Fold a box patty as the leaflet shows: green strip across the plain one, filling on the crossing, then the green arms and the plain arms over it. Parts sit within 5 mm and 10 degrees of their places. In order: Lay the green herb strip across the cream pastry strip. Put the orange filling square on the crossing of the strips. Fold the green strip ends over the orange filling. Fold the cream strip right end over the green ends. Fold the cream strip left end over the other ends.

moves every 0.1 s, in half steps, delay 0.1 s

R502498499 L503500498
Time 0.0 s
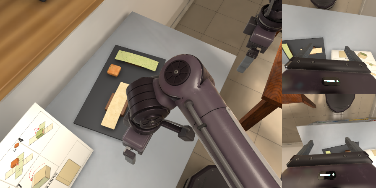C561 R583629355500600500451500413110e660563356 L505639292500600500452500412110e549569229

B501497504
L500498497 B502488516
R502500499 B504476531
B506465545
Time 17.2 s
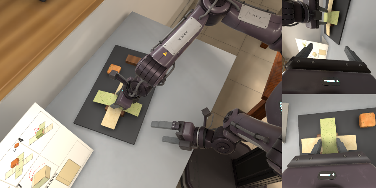C561 R480699352452586517533500594050e561615392 L520683314413542526540591488110e567582268

hold
hold
hold
hold
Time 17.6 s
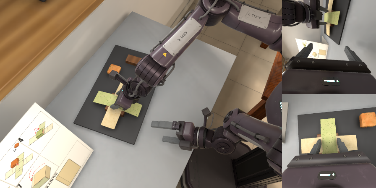C561 R480699352452586517533500594066e561615392 L520683314413542526540591488110e567582268

hold
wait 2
R507486496
R517466492
R521452494490498500505
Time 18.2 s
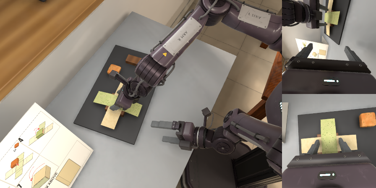C561 R481697352452586517533500594066e561614393 L520683314413542526540591488110e567582268

R522448497475496499500
R516454507459494498500 L493496504
R505470513447492499500 L474492512
R497480515440488498500 L449486521e499494474
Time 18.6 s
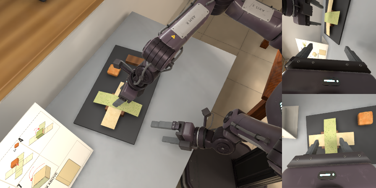C561 R485687352453588495530521593071e571614410 L518682314413542526540591488110e568581267

R497484515438488499500 L426484528e483510448
R497484513437488501500 L412486529e469530441
R499486515437488501500 L410492527e464546446
R499486516439488501500 L421498525e467550462
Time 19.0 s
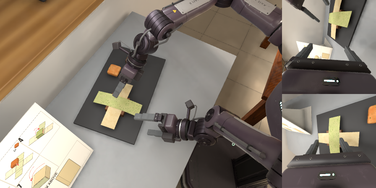C561 R484683355456576452522561576071e583623424 L501679321413542526540591488110e562586256

R500488518439488501500 L443500520e474544475
R500490518445490499500 L468500511e483530487
R503492516457492501500 L488500502e493514495
R504494507474496501500
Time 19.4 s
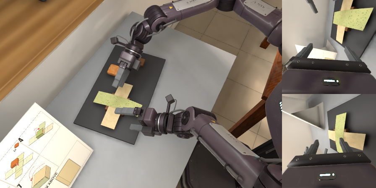C561 R483681359461549422518587546071e587632427 L489680324413542526540591488110e559593253

hold
R502496498498500500500 L504498497500500500500
hold
hold
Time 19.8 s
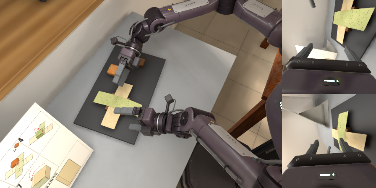C561 R483681360462542418517591539071e588634427 L489680324413542526540591488110e559592252

hold
hold
L504498497
L505498497
hold
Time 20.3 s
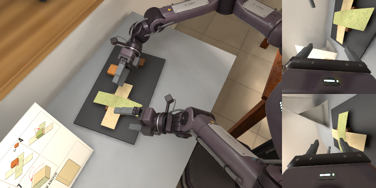C561 R483681360462542418517591539071e588634427 L490680324413542526540591488110e559592252

hold
hold
R496512482 L490514500e489522498
R491524467 L476532503e478548494
R487532460 L464544505e476562491
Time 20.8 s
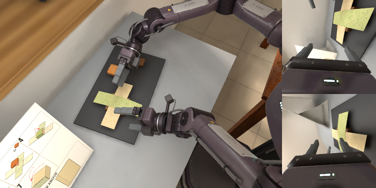C561 R482683358462542418517591539071e585635426 L488682325413542526540591488110e557597252

R487532466 L460544506e478566490
R494526479500500500500 L463534508e483558495
R502518491 L466520511e488548501
R505510497 L468508511e492538500
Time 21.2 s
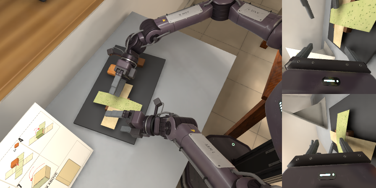C561 R480689352462542418518591539071e582638423 L479691326413542526541591488110e553609250

L471498508e496524501
L484480501
L496464501
L503454505
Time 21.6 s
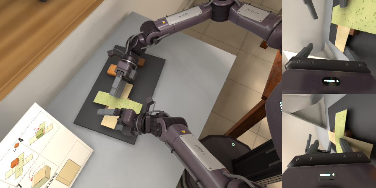C561 R480690352462542418517591539070e582638422 L474689328413542526540591488110e552610249

L505452513
L509458523
L511466530
L512474536
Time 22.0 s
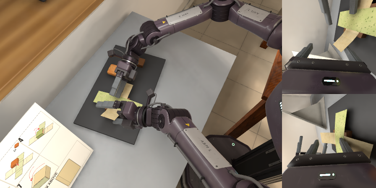C561 R480690352462542418517591539070e582638422 L475680332413542526540591488110e553607251

L515478540
L517488541
L517496541
L516508539
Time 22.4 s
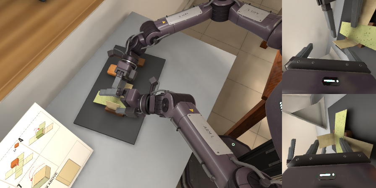C561 R480690352462542418517591539070e582638422 L477677342413542526541591488110e553609258

L516518537
L514526530
L511526522
L506516511
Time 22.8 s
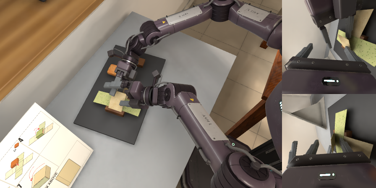C561 R480690352462542418517591539070e582638422 L480681350413542526541591488110e553613265

L502500500
L499480484
R502498498 L494462471
R502492498 L487460456
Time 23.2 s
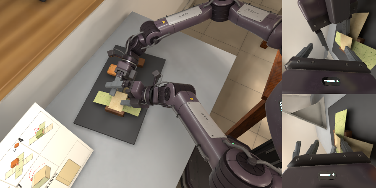C561 R480690352462542418517591539070e582638422 L480680349413542526540591488110e553611262

R501486496 L483472446
R498478488 L482488444
R495474478 L485498450
R494474473 L491502469
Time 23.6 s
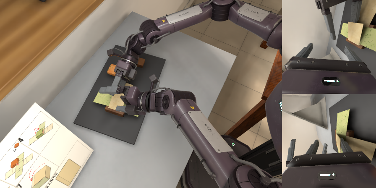C561 R479687350462542418517591539071e581637422 L476675338413542526540591488110e553607253

R492478471
R492484471
R492496471
R495514475
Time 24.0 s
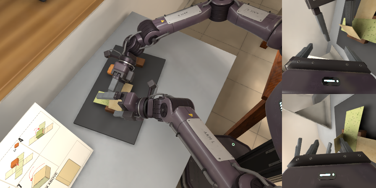C561 R477684344462542418517591539071e579637419 L475676336413542526540591488110e553606252

R495528478 L504496499
R499530486 L506494507
R500524492 L510490518
R503514495 L513488524
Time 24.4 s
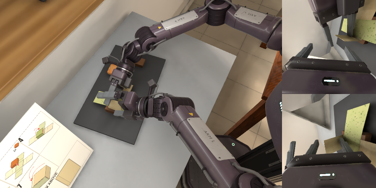C561 R476689341462542418518591539071e577640417 L475675337413542526541591488110e553606253

L514492526
R504500499 L511500524
L511508522
L510514518
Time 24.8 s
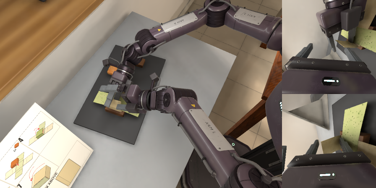C561 R476690340462542418517591539070e577640417 L477674343413542526540591488110e553608258

L507516513
L506510507
L504502499
L499486486
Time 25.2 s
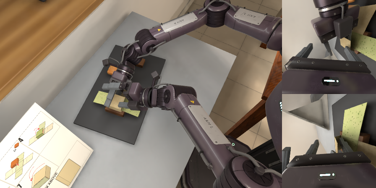C561 R476690340462542418517591538070e577640417 L479677346413542526540591488110e553610260

L495476475
R502492498 L488484464
R502484498 L487500456
R501474496 L489512459
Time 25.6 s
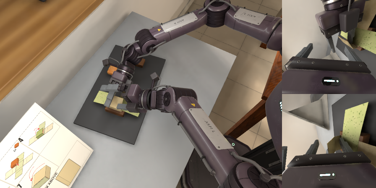C561 R476690340462542418518591539071e577639417 L476675340413542526540591488110e553607254

R503468493 L491514469
R503468495 L496510482
R502472500
R502476498
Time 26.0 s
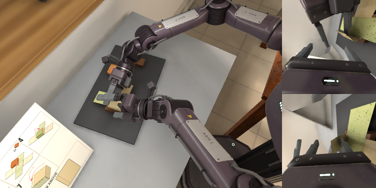C561 R476684340462542418518591539071e577637418 L474678335413542526540591488110e553607252

R500480492
R499482488
R500484490
R505490503
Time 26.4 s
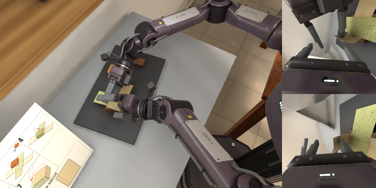C561 R475680339462542418518591539071e577636418 L474678335413542526540591488110e553607252

R510496518
R513498524
R511498522
R508498511e500492502
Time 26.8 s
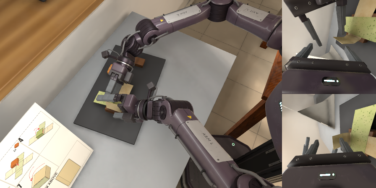C561 R477679343462542418517591539071e579635420 L475678335413542526540591488110e553607252

R504498501
hold
hold
hold
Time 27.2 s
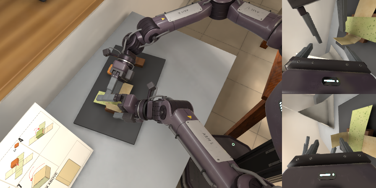C561 R477679344462542418517591539071e579634421 L474678335413542526541591488110e553607252

hold
hold
hold
R502498500
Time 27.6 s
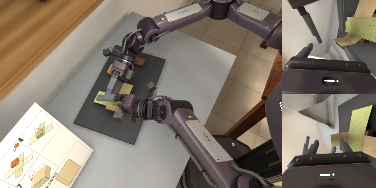C561 R477679344462542418517591539071e579634421 L475677335413542526540591488110e553607252

hold
hold
hold
hold
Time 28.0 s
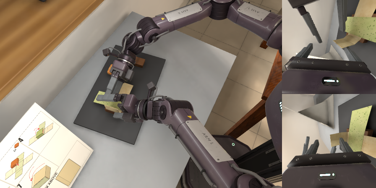C561 R477679344462542418517591539071e579634421 L474678335413542526540591488110e553607252

hold
hold
R502514491
R499532486
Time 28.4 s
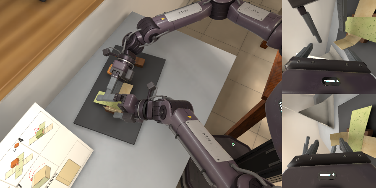C561 R477679344462542418517591539071e579635420 L475677335413542526540591488110e553607252

R498540482
R496538482
R499532486
R500520492
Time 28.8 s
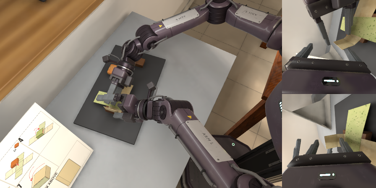C561 R476688341462542418518591539071e577639417 L474678335413542526541591488110e553607252

R504510497
hold
hold
hold
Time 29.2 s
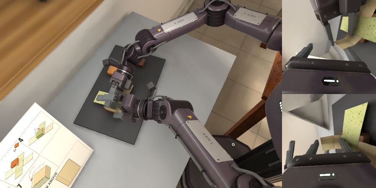C561 R476690340462542418517591539070e577639417 L475677335413542526540591488110e553607252

hold
hold
hold
hold
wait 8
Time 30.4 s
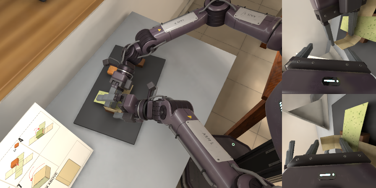C561 R476690340462542418517591539070e577639417 L475678335413542526540591488110e553607252

hold
hold
hold
hold
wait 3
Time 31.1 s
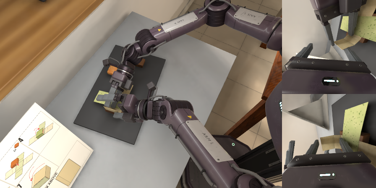C561 R476690340462542418517591539070e577639417 L475677335413542526540591488110e553607252

hold
L506490511
L511482522
L514482530
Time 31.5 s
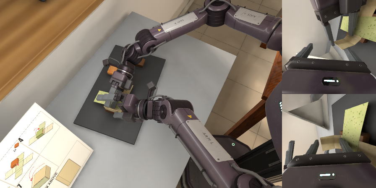C561 R476690340462542418517591539070e577639417 L475676337413542526540591488110e553607253

L514486530
L514496530
L514506528
L513516524
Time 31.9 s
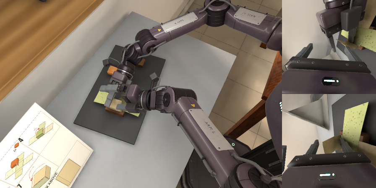C561 R476690340462542418517591539070e577639417 L478675344413542526541591488110e553608259

L508518517
L506514507
L504504501
hold
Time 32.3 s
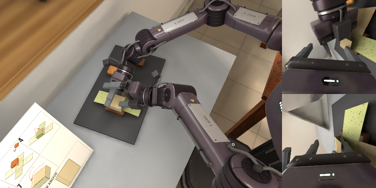C561 R476690340462542418517591539070e577639417 L479678347413542526540591488110e553610262

hold
hold
hold
L502496498
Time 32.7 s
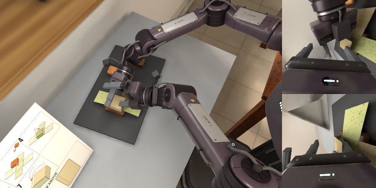C561 R476690340462542418517591539070e577639417 L479678347413542526540591488110e553610262

hold
hold
hold
L497484484
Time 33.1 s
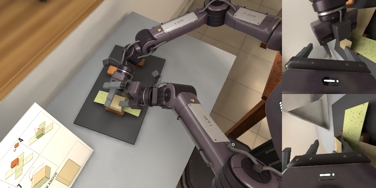C561 R476690340462542418517591539070e577639417 L479678347413542526540591488110e553610262

L492472471
R504492497 L487480458
R504484497 L485498450
R501474496 L486512452
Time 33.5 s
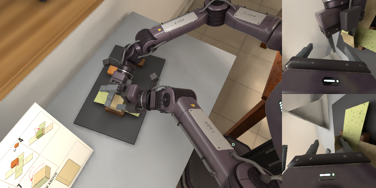C561 R476689340462542418517591539071e577639417 L476675339413542526540591488110e553607254

R501470494 L490518463
R501470496 L496512480
R502472498 L500502492
R501476494
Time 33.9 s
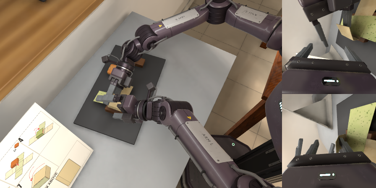C561 R476683340462542418517591539071e577636418 L474678334413542526540591488110e553607251

R500480490
R499482488
R500484490
R505490503
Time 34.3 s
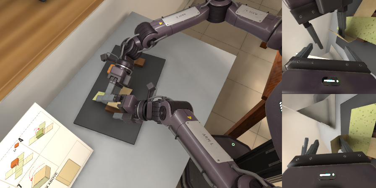C561 R475680338462542418517591539071e576635418 L474678334413542526540591488110e553607251

R510496518
R511498524
R511498522
R508498511
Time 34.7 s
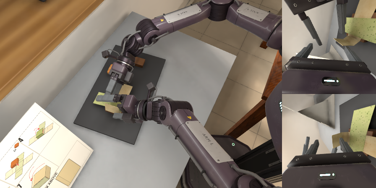C561 R477679343462542418517591539071e579635420 L474677334413542526540591488110e553607251

hold
hold
hold
hold
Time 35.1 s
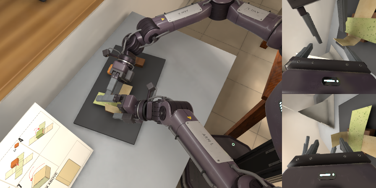C561 R477679343462542418517591539071e579635420 L474678334413542526540591488110e553607251

R512484518500500500521
R520470537503498504500
R521476541519488514500
R521492532538478525500
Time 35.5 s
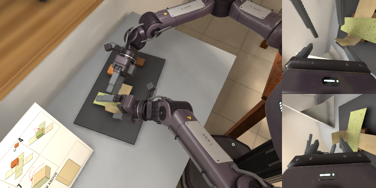C561 R480676350463546419512589545083e582631424 L474677334413542526540591488110e553607251

R515504523547470531500
R512512520549466530500
R512514518549462529500
R512514518549460527500
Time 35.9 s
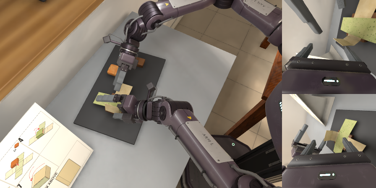C561 R483678355470565430478566572092e580620421 L474678334413542526540591488110e553607251

R513516516546458525500 L504498499
R513520512544456523500e474452463
R510524508543454520500
R508526507543452518500
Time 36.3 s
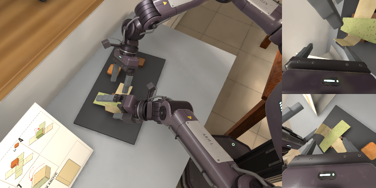C561 R485683358477581446443534575092e575610415 L474677334413542526540591488110e553607251

R509530504542448514500
R509532504539446512500
R507532505539446510500e460496437
R507534505534448507500e461514443
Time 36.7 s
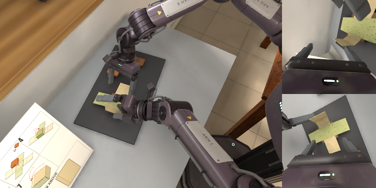C561 R486690360487593466415507552092e569604403 L474678334413542526540591488110e553607251

R508546500525462503500e466528454
R505554497515478501500
R503550493506490501500
R500538492
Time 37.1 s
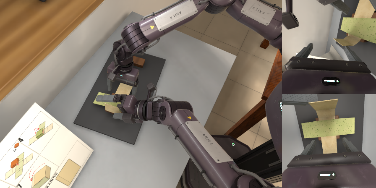C561 R486701360491596475406500534092e564610397 L474678334413542526540591488110e553607252

R499522488
R499506484
R499498484
R499498486
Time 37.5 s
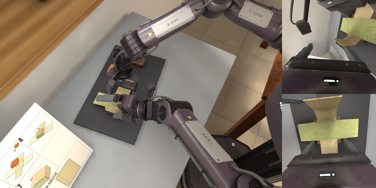C561 R485704357491596475406500534092e563611395 L474678334413542526540591488110e553607252

hold
hold
R502498500
hold
hold
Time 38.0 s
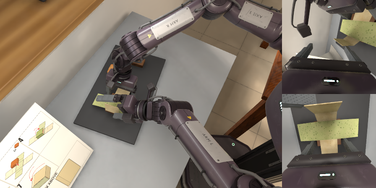C561 R485704356491596475406500534092e562612394 L474678334413542526540591488110e553607251

R508484507
R510468516500500500480
R508446529498500500500
R505434542496500501500
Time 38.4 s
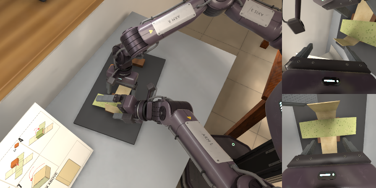C561 R486697360491596475406500534089e564608397 L474678334413542526540591488110e553607251

R498450566491500504500
R489476586485500505500e513520534
R486490597483500506500
R486492597483502506500
